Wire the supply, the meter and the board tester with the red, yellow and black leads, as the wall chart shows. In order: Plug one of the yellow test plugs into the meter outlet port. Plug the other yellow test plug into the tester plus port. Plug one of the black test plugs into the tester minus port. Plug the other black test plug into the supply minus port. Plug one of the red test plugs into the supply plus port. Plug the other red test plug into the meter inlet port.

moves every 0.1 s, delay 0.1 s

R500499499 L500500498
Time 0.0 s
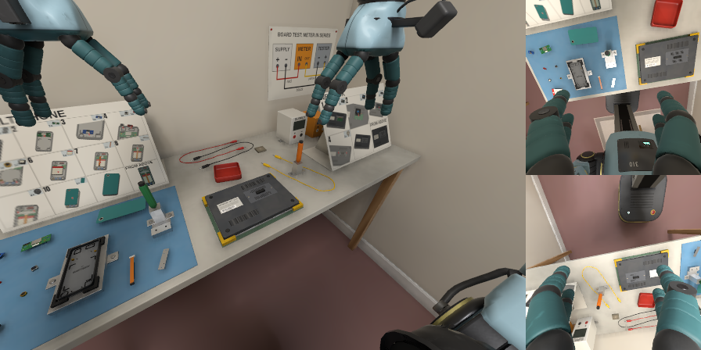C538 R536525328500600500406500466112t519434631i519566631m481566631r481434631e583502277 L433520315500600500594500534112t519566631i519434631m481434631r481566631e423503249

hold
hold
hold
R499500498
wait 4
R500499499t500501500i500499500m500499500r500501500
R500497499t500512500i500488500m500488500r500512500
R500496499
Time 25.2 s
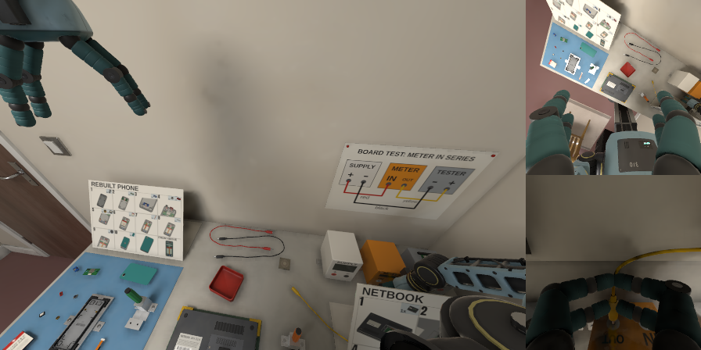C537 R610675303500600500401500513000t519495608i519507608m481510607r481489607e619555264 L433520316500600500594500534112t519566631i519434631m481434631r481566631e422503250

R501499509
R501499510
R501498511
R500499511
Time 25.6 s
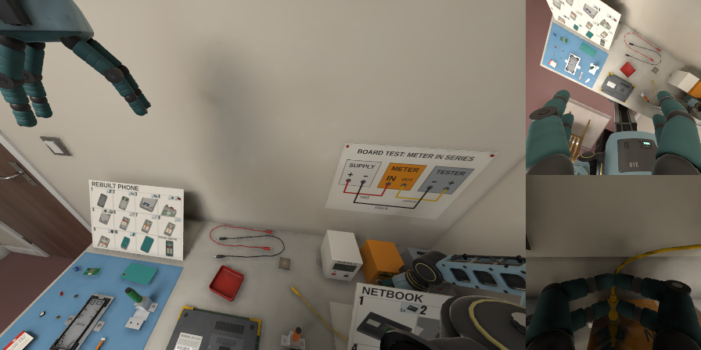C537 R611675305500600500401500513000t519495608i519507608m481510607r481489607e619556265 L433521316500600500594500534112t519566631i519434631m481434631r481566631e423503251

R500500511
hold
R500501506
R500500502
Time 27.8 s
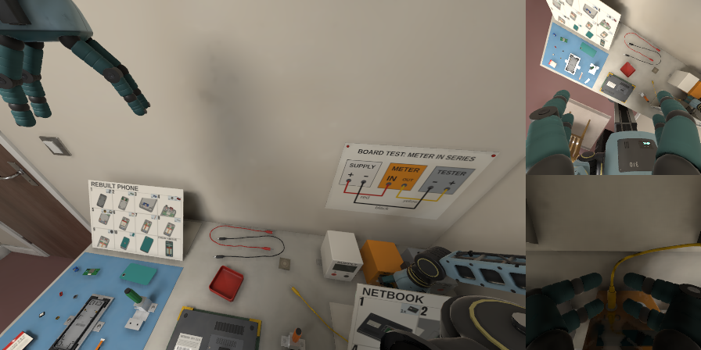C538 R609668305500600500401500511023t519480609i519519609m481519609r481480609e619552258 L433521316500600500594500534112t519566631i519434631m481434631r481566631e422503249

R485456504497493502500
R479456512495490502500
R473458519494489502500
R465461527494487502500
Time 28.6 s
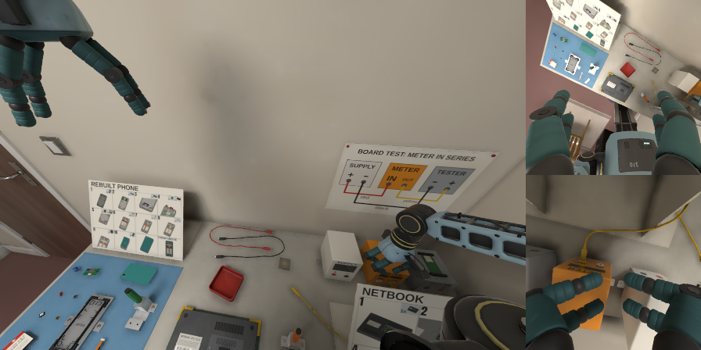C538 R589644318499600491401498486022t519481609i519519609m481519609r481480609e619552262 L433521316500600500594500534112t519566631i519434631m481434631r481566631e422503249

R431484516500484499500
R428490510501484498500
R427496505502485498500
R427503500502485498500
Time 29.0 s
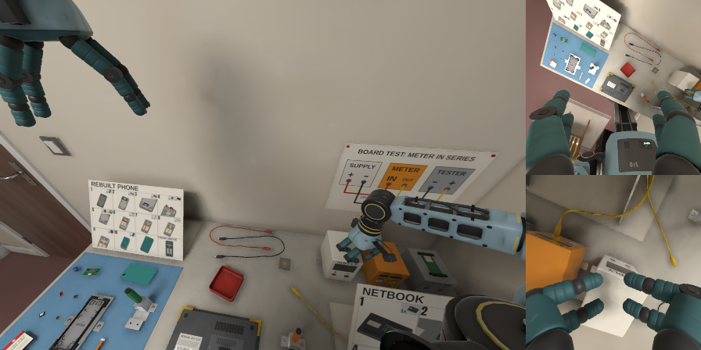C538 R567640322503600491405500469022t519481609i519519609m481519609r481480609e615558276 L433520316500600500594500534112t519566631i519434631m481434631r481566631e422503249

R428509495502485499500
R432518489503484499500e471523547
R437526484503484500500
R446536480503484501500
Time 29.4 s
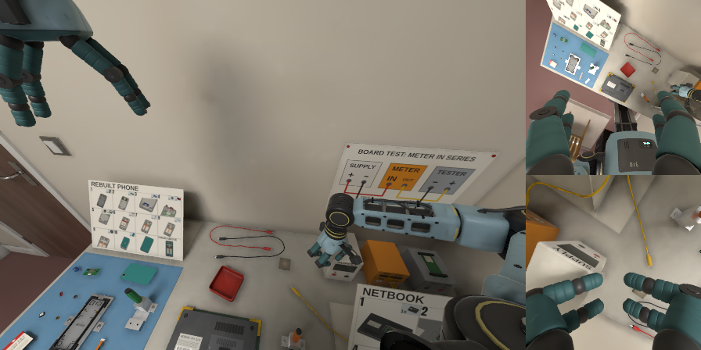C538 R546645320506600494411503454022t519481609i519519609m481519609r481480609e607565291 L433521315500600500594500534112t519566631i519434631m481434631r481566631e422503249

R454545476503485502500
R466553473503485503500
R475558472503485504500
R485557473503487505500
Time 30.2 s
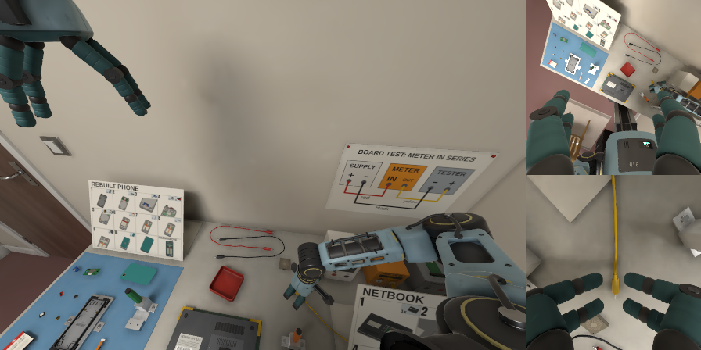C538 R530675307501600500427500432022t519481609i519519609m481519609r481480609e595581299 L433521315500600500594500534112t519566631i519434631m481434631r481566631e422503249

Re498501502
hold
hold
hold
R500502499500501500500
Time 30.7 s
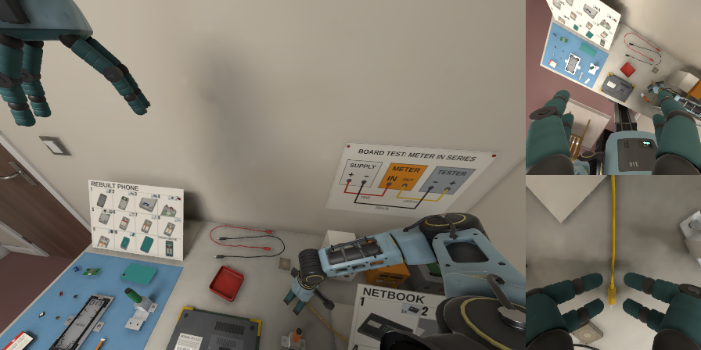C538 R530677306500600500428500430022t519481609i519519609m481519609r481480609e595581299 L433520315500600500594500534112t519566631i519434631m481434631r481566631e423503249

R501505499
R501508499500502500500
R502508499
R501508499
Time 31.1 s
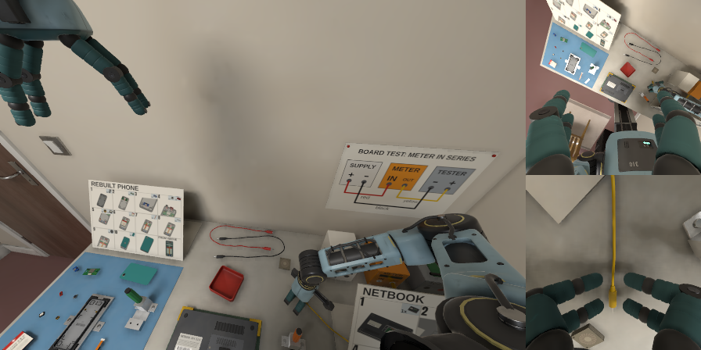C538 R531679306500600500427500431022t519481609i519519609m481519609r481480609e594582299 L433520315500600500594500534112t519566631i519434631m481434631r481566631e423503249

R501508500500501500500
R500509499
R500509499
R500509499
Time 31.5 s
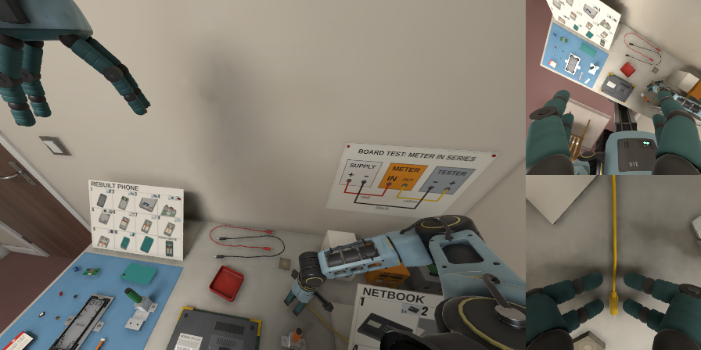C538 R531682306500600500427500432022t519481609i519519609m481519609r481480609e593583299 L433520315500600500594500534112t519566631i519434631m481434631r481566631e423503249

R500508499
hold
Rm500500501r500500501
hold
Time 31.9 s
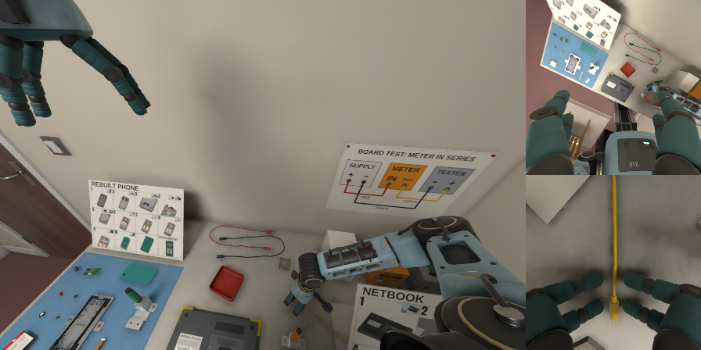C537 R531683307500600500427500432021t519481608i519519608m481519608r481481608e593584300 L433520316500600500594500534112t519566631i519434631m481434631r481566631e423503250

hold
R500504499t500504501i500496501m500496501r500504501
hold
Rt500504501i500496501m500496501r500504501
Rt500504501i500496501m500496501r500504501
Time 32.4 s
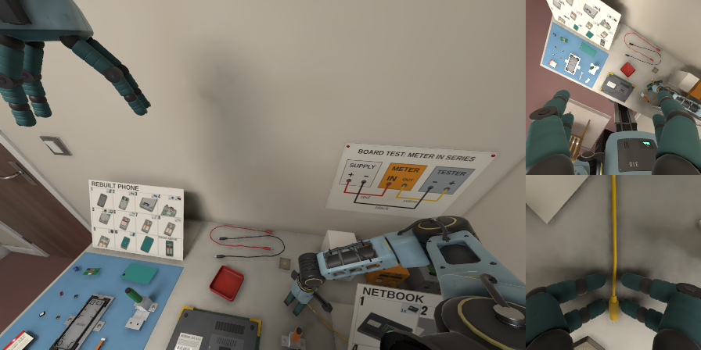C537 R531683307500600500427500432013t519485608i519515608m481515608r481484608e593584300 L433520316500600500594500534112t519566631i519434631m481434631r481566631e423503250

Rt500504501i500496501m500496501r500504501
Rt500504501i500496501m500496501r500504501
Rt500504501i500496501m500498501r500504501
Rt500504501i500496501m500501501r500499501
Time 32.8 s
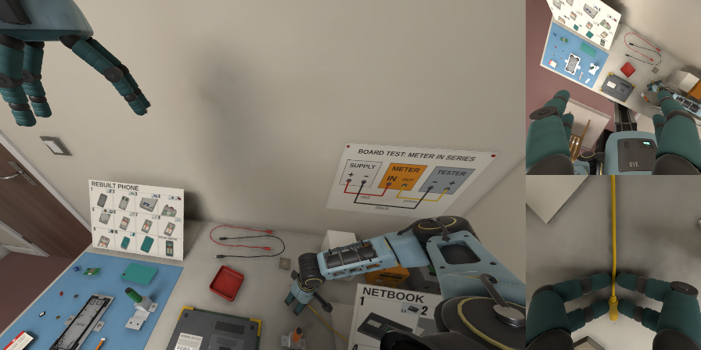C537 R531683307500600500427500432003t519491608i519510608m481512608r481488608e593584300 L433520316500600500594500534112t519566631i519434631m481434631r481566631e423503250

Rt500504501i500496501
Rt500504501i500496501
Ri500498501
Rt500503498i500495497m500495498r500505498
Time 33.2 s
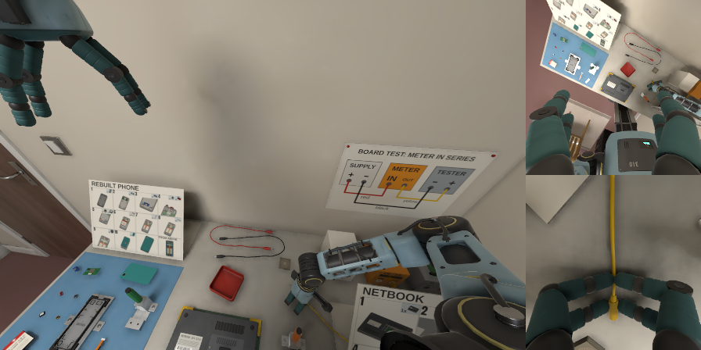C538 R531683307500600500427500432000t519494609i519509609m481513609r481487609e593584300 L433520316500600500594500534112t519566631i519434631m481434631r481566631e423503250

Rt500506495i500490492m500489493r500511493
Rt500508493i500486489m500486490r500514490
R500502499
R500498499
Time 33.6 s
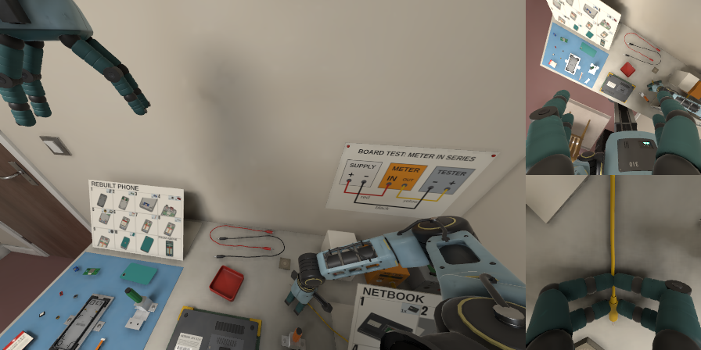C538 R531684307500600500427500432000t519495607i519506607m481510607r481490607e593584300 L433520316500600500594500534112t519566631i519434631m481434631r481566631e423503250

R500494499
R500489499
R500484499
R500482498
R500485498
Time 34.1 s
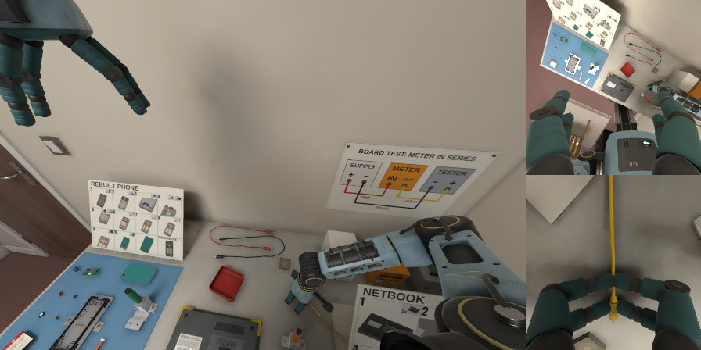C538 R531680306500600500427500432000t519495607i519506607m481510607r481490607e594582299 L433520315500600500594500534112t519566631i519434631m481434631r481566631e423503249

hold
hold
hold
hold
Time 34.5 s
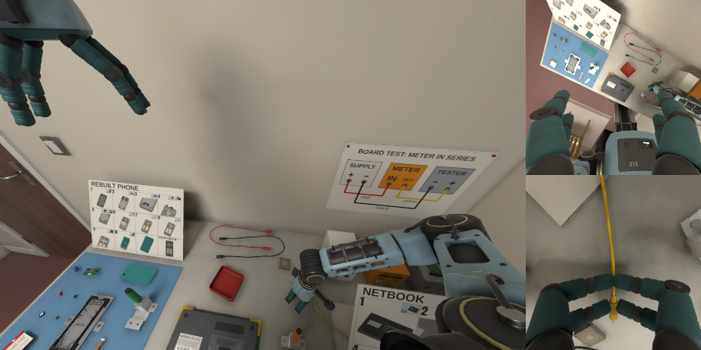C538 R531677306500600500427500432000t519495607i519506607m481510607r481490607e595581299 L433520315500600500594500534112t519566631i519434631m481434631r481566631e423503249

R500499499
hold
R501494499
R503487498499499500500
R512477495495496501500
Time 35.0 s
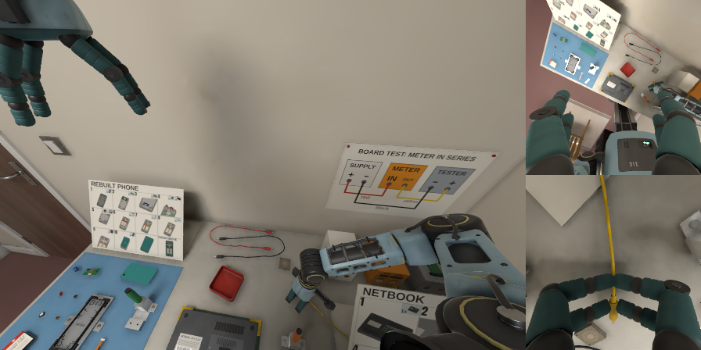C538 R532676306500600500427500432000t519495607i519506607m481510607r481490607e596580298 L433520315500600500594500534112t519566631i519434631m481434631r481566631e423503249

R523470491490493503500
R538466487486491504500
R549465484484491505500
R556467484484492505500
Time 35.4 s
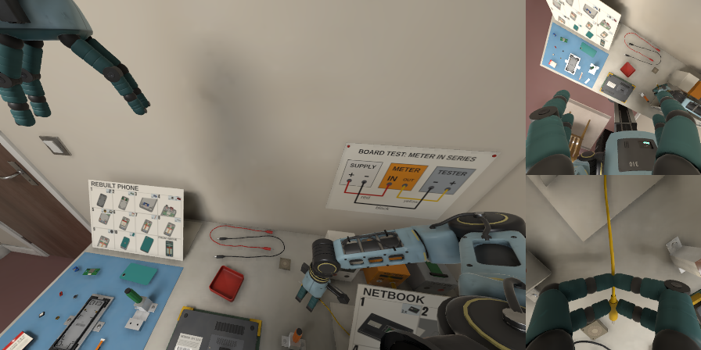C538 R542666303497599488433489427000t519495607i519506607m481510607r481490607e606571291 L433520315500600500594500534112t519566631i519434631m481434631r481566631e423503249

R559470485485494505500
R559474488487496504500
R558477491489498502500i500489491
R556481494491499501500
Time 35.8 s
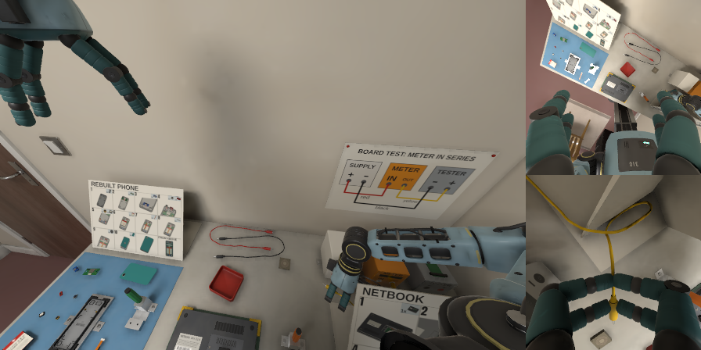C538 R560658299494596473438475426000t519495607i519506607m481510608r481490607e615561278 L433520316500600500594500534112t519566631i519434631m481434631r481566631e422503249

R554483496492500500500
R554486497493502500500
R555488497495503499500
R560490497496504499500e506488473
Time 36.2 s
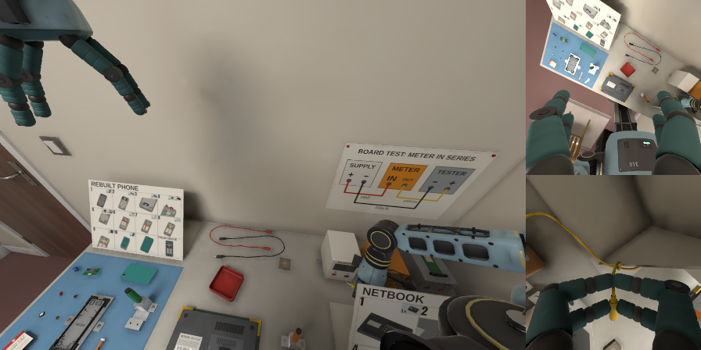C538 R578653298493594466437469429000t519495607i519506607m481510608r481490607e618554268 L433520316500600500594500534112t519566631i519434631m481434631r481566631e423503249

R566493497496506498500
R571497496497509497500
R574501494498511496500
R575507492500514495500
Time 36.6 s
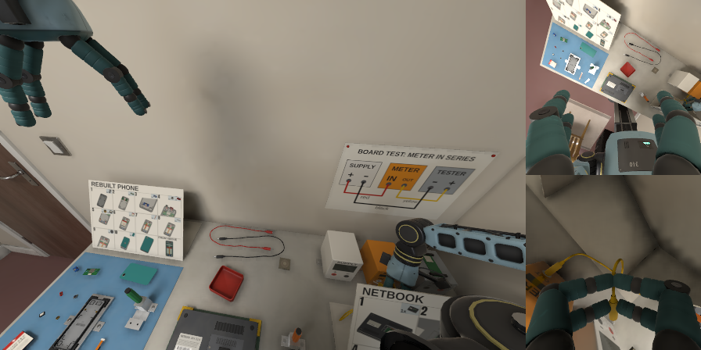C538 R602652297491593463429468437000t519495607i519506607m481510608r481490607e619551261 L433520316500600500594500534112t519566631i519434631m481434631r481566631e422503249

R574512491501517495500
R570517490502520494500
R564520489504523494500
R556521490505524494500
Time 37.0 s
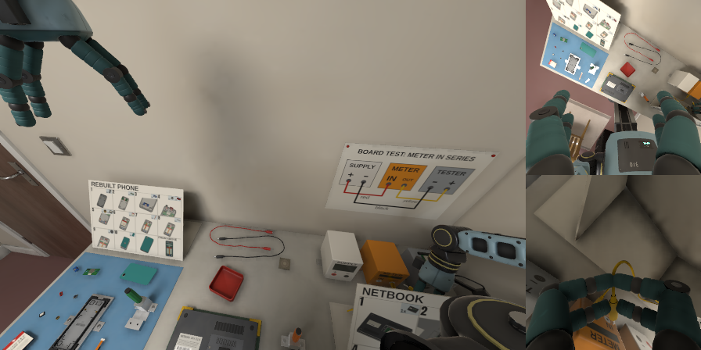C538 R622657295488593466417472451000t519495607i519506607m481510608r481490607e619551260 L433520316500600500594500534112t519566631i519434631m481434631r481566631e422503249

R548522491507524493500
R540521493508523493500
R534520494508522492500e501509500
R528518496508522492500
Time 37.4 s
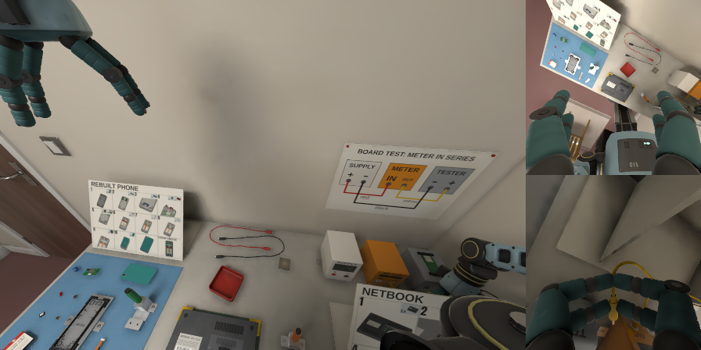C538 R636664293487596476406480472000t519495607i519506607m481510608r481490607e619553261 L433521316500600500594500534112t519566631i519434631m481434631r481566631e422503249

R525517497508521492500
R521516498508520492500
R518515499508519491500
R515514501508517491500
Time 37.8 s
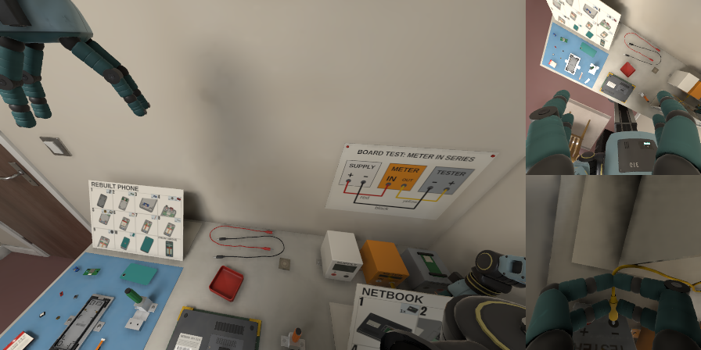C538 R643670293491599487401490493000t519495607i519506607m481510608r481490607e619556261 L433521316500600500594500534112t519566631i519434631m481434631r481566631e422503249

R512513502507516491500
R510511501506514493500
R508508501504511494500
R505505500503508496500
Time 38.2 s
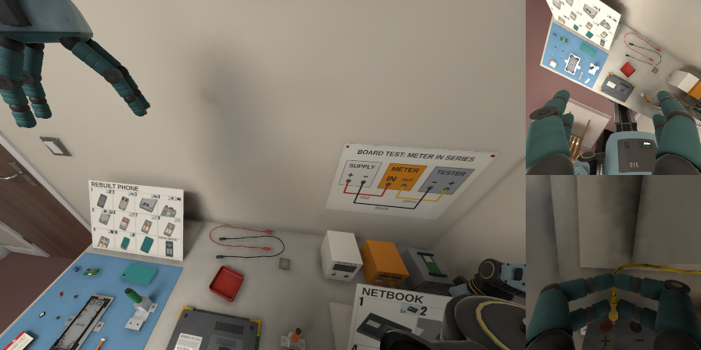C538 R647674294497600495400498509000t519495607i519506607m481510608r481490607e619557262 L433521316500600500594500534112t519566631i519434631m481434631r481566631e422503249

hold
hold
hold
hold
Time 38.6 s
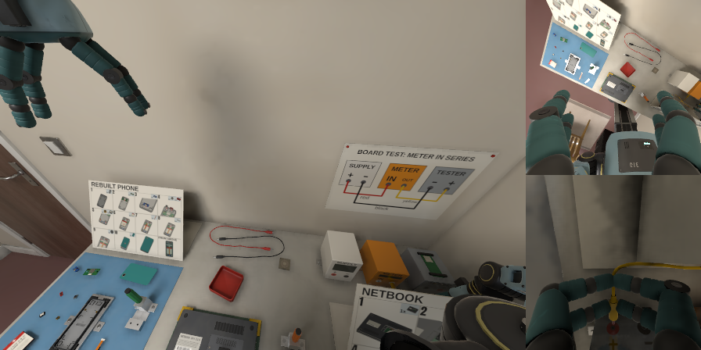C538 R648675294499600496401500513000t519495607i519506607m481510608r481490607e619557263 L433521316500600500594500534112t519566631i519434631m481434631r481566631e422503249

R500497500
R500496500501501499500
R500497501
R500500502502500499500
R500503504503500500500
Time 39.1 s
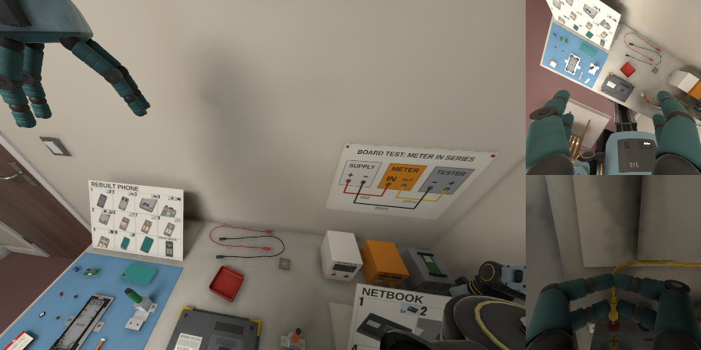C538 R648674295500600497401500514000t519495607i519506607m481510608r481490607e619557262 L433521316500600500594500534112t519566631i519434631m481434631r481566631e422503249

R500504506503500500500
R501503506
R501501506502500499500
R500500505
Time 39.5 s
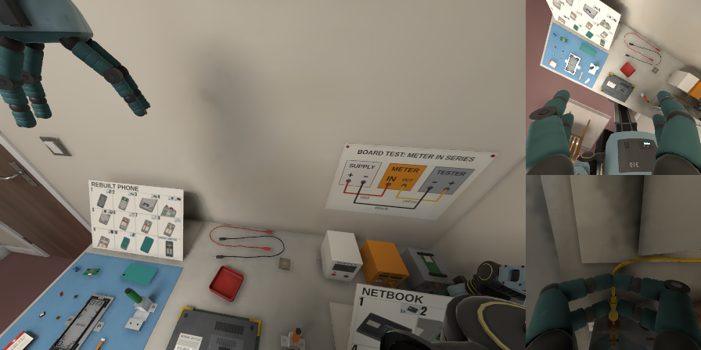C538 R648675297500600499401500514000t519495607i519506607m481510608r481490607e619558264 L433521316500600500594500534112t519566631i519434631m481434631r481566631e422503249

R500499506
R500499508
R501499509
R501499511
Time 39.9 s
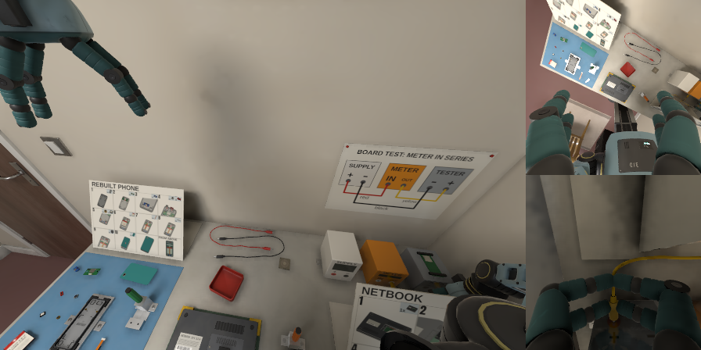C537 R649675299500600500401500514000t519495607i519506607m481510608r481490607e619558265 L433521316500600500594500534112t519566631i519434631m481434631r481566631e422503250

R501499512
R500499512
R500500511
hold
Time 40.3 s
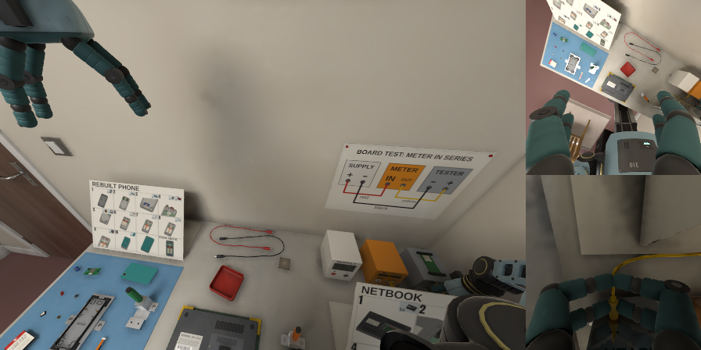C537 R649675301500600500401500513000t519495607i519506607m481510608r481490607e618559267 L433521316500600500594500534112t519566631i519434631m481434631r481566631e422503251

R500501507
R499500503
R499499500
R499499497
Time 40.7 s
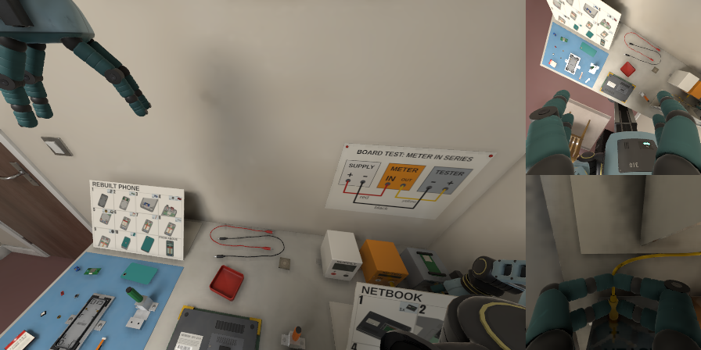C537 R649675301500600501401500514000t519495607i519506607m481510608r481490607e619559267 L433521316500600500594500534112t519566631i519434631m481434631r481566631e422503251

R499499496e501497500
R498499496
hold
hold
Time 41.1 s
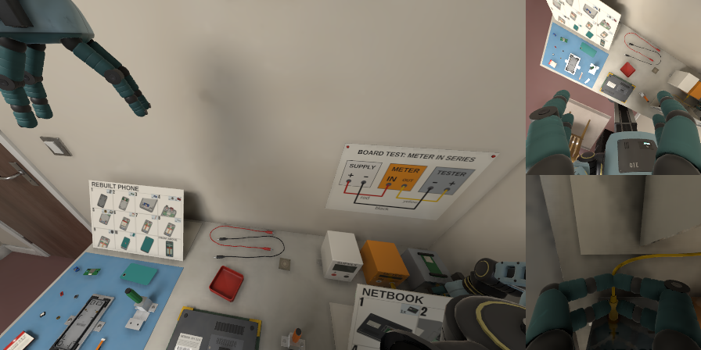C538 R649675299500600501401500514000t519495607i519506607m481510608r481490607e618558265 L433521316500600500594500534112t519566631i519434631m481434631r481566631e422503249

hold
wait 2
R499499499i500489492
R500499501t500502497i500494495m500492494r500507495
Rt500493500i500505499m500501499r500498499
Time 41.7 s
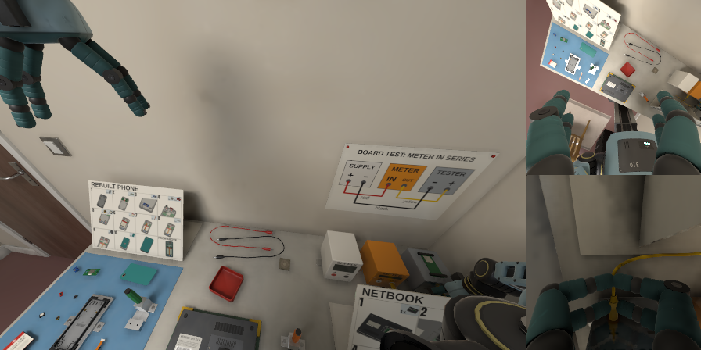C538 R649675299500600500401500514000t519495607i519506607m481510608r481490607e618558265 L433521315500600500594500534112t519566631i519434631m481434631r481566631e422503249

R499498500t500487501i500512501m500508501r500492501
R499491500t500487502i500513502m500509501r500491501
R498481500500499501500i500510502m500508502r500492502
R497469501499498501500t500497501i500505501m500503501r500497501
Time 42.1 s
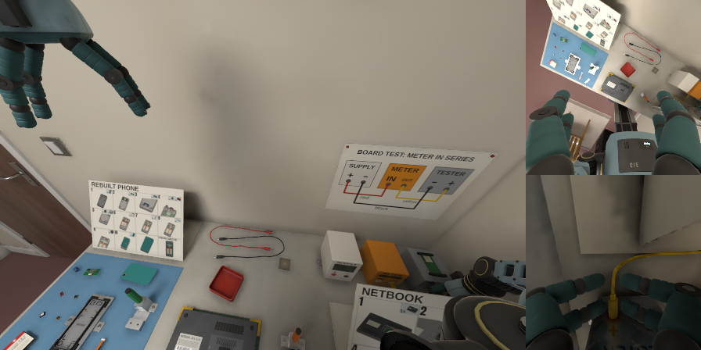C538 R648673300500600500401500513021t519481609i519518609m481518609r481481609e618557264 L433521316500600500594500534112t519566631i519434631m481434631r481566631e422503249

R494459503499497501500i500501500
R488453509498494501500
R482451517498491501500
R471454527498487501500
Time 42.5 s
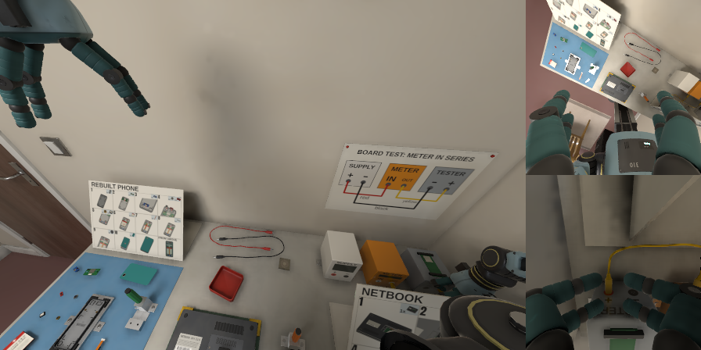C538 R645660303499600498400499508022t519480609i519519609m481519609r481481609e619550257 L433521316500600500594500534112t519566631i519434631m481434631r481566631e422503249

R461459534498485501500
R450465536499483501500
R443471536500481500500
R437476532501480500500
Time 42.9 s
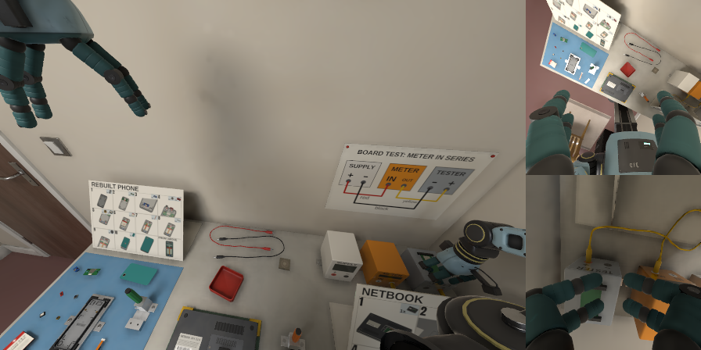C538 R632649313499600497400499491022t519480609i519519609m481519609r481481609e619546256 L433521316500600500594500534112t519566631i519434631m481434631r481566631e422503249

R433480529501480500500
R431484526501480500500
R429487525502480501500
R428489523502480501500
